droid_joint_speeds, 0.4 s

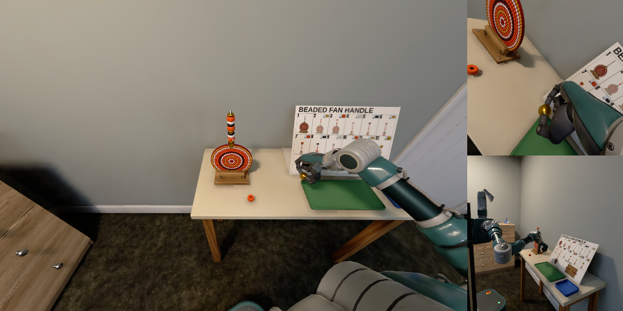R joints -47 60 56 123 67 -68 13, 371 -446 88, 0 0 -100, 100 -10 0, 11, tips 17 29 106, 18 65 108, 7 45 63, -10 43 56, -22 42 51. Torso joints 525. Base. Head -25 42. Camera 126 -40 554, 67 -31 -67, -42 -91 0

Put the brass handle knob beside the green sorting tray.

[0.12, -0.36, -0.21, 0.02, -0.58, -0.07, 0.41, 1.00, 0.000, 0.000, 0.000, 0.000, 0.000, 0.000, 0.000, 0.000, 0.000, 0.000, 0.000, 0.000, 0.000, 0.000, 0.000, 0.000, 0.000, 0.000, 0.000, 0.00, 0.00]
